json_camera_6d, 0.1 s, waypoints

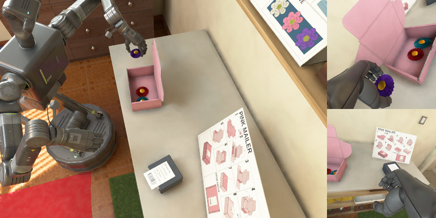R -282 107 936, 9 13 99, 98 17 -11, 41, tips 15 19 124, 21 75 125, 4 75 125, -13 75 122, -27 77 109. L -154 -314 1306, 0 52 85, -94 -30 19, 61, tips 15 -9 124, 21 -85 126, 4 -85 125, -12 -80 122, -27 -82 109. Base. Camera 1878, 1 -53 -85
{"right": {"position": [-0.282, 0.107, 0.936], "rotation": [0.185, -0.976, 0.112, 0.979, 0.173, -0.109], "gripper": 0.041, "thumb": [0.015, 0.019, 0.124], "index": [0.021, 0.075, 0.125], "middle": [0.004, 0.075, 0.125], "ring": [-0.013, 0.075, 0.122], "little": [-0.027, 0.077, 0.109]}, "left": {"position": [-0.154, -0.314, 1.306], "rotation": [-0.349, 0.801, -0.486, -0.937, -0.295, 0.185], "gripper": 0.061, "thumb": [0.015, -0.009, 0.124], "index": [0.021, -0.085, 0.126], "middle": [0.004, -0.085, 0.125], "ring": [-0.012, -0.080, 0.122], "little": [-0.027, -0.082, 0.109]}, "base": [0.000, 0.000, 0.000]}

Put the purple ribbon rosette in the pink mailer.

{"right": {"position": [-0.282, 0.108, 0.936], "rotation": [0.186, -0.976, 0.113, 0.979, 0.174, -0.109], "gripper": 0.041, "thumb": [0.015, 0.019, 0.124], "index": [0.021, 0.075, 0.125], "middle": [0.004, 0.074, 0.126], "ring": [-0.013, 0.075, 0.122], "little": [-0.027, 0.077, 0.109]}, "left": {"position": [-0.144, -0.243, 1.266], "rotation": [-0.336, 0.801, -0.495, -0.942, -0.288, 0.173], "gripper": 0.047, "thumb": [0.015, -0.013, 0.124], "index": [0.021, -0.083, 0.126], "middle": [0.005, -0.084, 0.125], "ring": [-0.012, -0.080, 0.122], "little": [-0.027, -0.082, 0.109]}, "base": [0.000, 0.000, 0.000]}
